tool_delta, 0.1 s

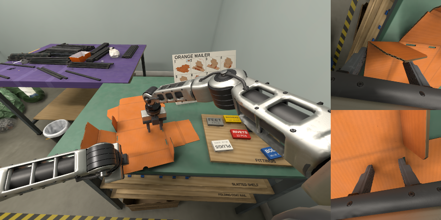R -54 513 421, 0 100 0, 97 0 26, 51. L -177 494 223, -9 94 34, -24 -35 91, 77. Base. Head -15 43. Camera 528, 0 67 74, 100 0 0

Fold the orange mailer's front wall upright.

R500501518500500500501 L499531488514496499503 B500500500
